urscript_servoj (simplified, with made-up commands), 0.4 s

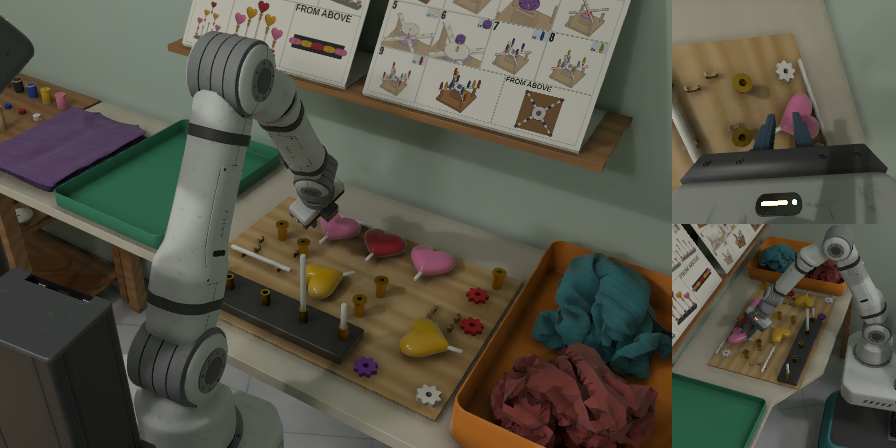R joints 1 21 124 81 14 31, 603 41 859, 53 23 -81, 82 -37 43, 24. Torso joints 391. Base. Camera -497 -480 1685, 75 33 -57, 41 -91 2
servoj([0.0242, 0.3688, 2.1564, 1.4062, 0.2481, 0.5433])
rq_move(200)
set_torso([0.391])
set_base([0.000, 0.000, 0.0000])

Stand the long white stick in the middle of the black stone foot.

servoj([0.0825, 0.5669, 1.8464, 1.0599, 0.6262, 0.8605])
